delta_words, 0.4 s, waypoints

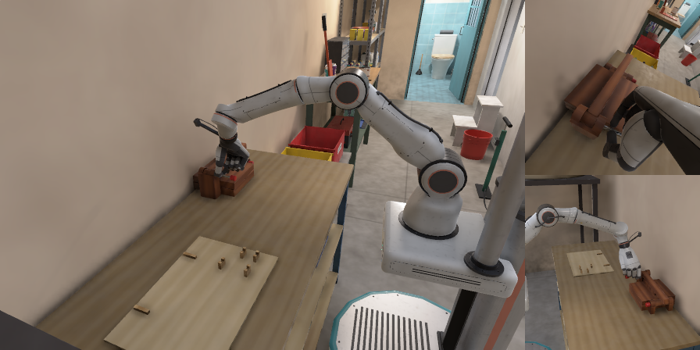R -179 613 1152, -29 94 -16, 35 26 90, 0, tips 24 50 155, 26 81 157, 10 63 91, -14 60 81, -31 58 74. Base. Camera 710, -1 47 88, 100 3 0

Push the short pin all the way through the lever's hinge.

R right 43 down 4 near 19 ccw 4 tipright 1 open 17t500488500i498514499m500498511r500498510l500498506 B500500500
